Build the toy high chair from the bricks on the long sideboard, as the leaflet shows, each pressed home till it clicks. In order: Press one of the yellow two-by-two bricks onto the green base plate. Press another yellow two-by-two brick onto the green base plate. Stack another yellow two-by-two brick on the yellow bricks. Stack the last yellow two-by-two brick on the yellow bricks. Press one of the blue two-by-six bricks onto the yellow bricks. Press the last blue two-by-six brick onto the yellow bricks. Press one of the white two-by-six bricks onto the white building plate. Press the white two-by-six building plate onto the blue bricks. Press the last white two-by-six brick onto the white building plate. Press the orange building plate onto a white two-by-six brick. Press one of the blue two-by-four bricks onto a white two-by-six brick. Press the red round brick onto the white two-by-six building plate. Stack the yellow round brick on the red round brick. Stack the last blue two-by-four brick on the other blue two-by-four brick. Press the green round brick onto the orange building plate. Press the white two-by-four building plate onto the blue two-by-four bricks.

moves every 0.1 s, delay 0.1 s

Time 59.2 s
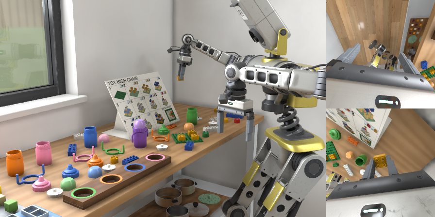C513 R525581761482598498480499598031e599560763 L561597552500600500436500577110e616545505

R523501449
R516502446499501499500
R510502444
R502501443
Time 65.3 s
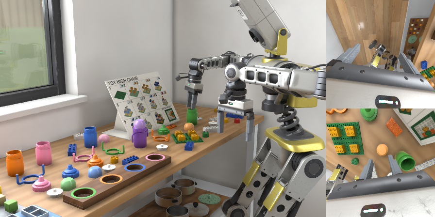C513 R536609711488599495465500594043e592556762 L561597552500600500436500577110e616545505

R524501547501491498500
R524500547501492498500
R524500548501492497500
R524500548501491498503
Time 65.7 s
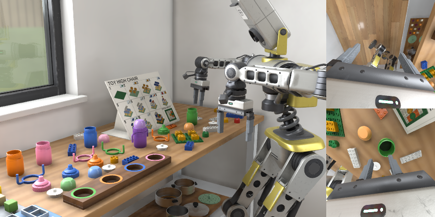C513 R547609731491599495453500588043e616561762 L560597552500600500436500577110e616545505

R524500548502491498500e534505490
R524500548502492498500e528505490
R524501548502492498500e525504490
R524501548502491498500e521501491
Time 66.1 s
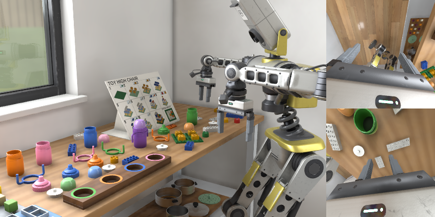C513 R557609752494600496443500582046e631563757 L561597552500600500436500577110e616545505

R524500548502491499500e514498493
R524500548502492498500e511497495
R524501548502492498500e508499496
R524503548502491499500
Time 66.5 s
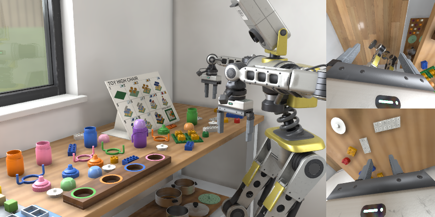C513 R568609773497600497433500574046e638563754 L561597552500600500436500577110e616545505

R523508547502491499500
R522513545502492499500
R519522539501493498500e497503501
R515529531501495499500e496508501
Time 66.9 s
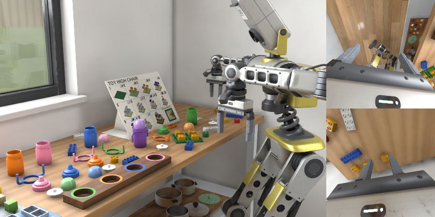C513 R579614793499600499424500566046e639562753 L560597552500600500436500577110e616545505

R508528519501497500500e496508501
R504522508501498500500
R500512502
hold
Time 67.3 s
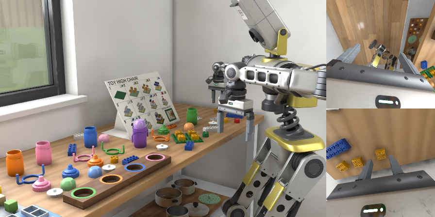C513 R582625800500600499422500562046e637565754 L561597552500600500436500577110e616545505

hold
hold
R500514500
R500528501
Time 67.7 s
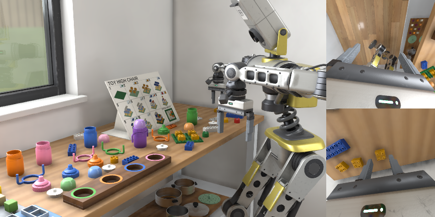C513 R582625800500600500422500562046e637565754 L561597552500600500436500577110e616545505

R500529501e497509500
R500521500e497509500
R500511500
hold
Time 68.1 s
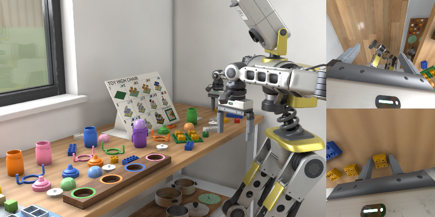C513 R582636800500600500422500562046e636568754 L560597552500600500436500577110e616545505

hold
R500499500500500500460
R500500500500500500460
R500500500500500500465
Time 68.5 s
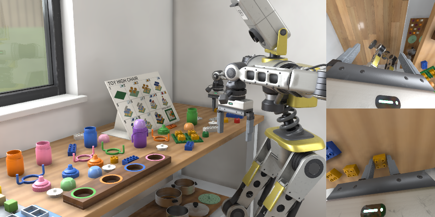C513 R582636800500600500422500562031e636569754 L561597552500600500436500577110e616545505

hold
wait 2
R500485500
R499470499
R498457495e506487499
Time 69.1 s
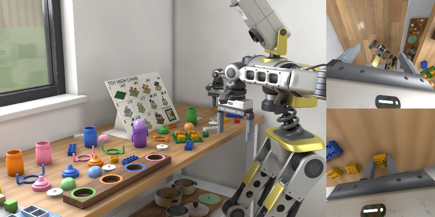C513 R582632801500600500422500562031e636568754 L560597552500600500436500577110e616545505

R496451490500502499500e505489499
R493453479500504499500e506490498
R489459468500506500500e507492497
R485470459500507500500e505494498
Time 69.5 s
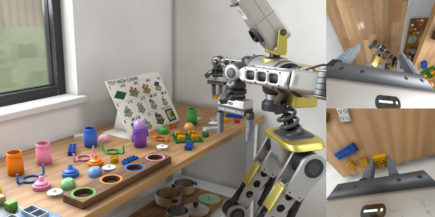C513 R579612794500600500424500565031e639563754 L560597552500600500436500577110e616545506

R482480453499508500500e503492499
R481489450499509500500e502487500
R480496448499509500500e498490502
R480500447499509500500e493499504
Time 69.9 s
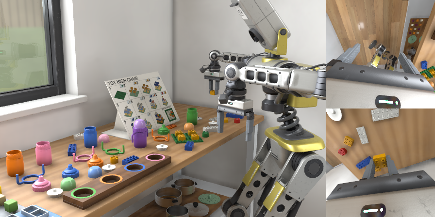C513 R572605774500600501433500574031e640558753 L561597552500600500436500577110e616545505

R479500448499509500500e488499507
R480501448499510500500e481499509
R480500447500510500500e478500511
R479500447500509501500e471499512
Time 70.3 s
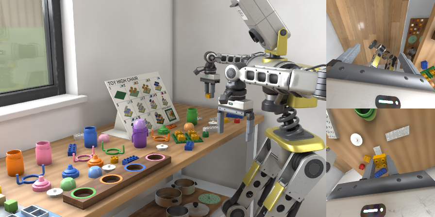C513 R563605751500600500444500583031e635557756 L561597552500600500436500577110e616545505

R480500448499509500500e465498513
R480500448499510500500e456498512
R480500448499510500500
R480501448499509500500
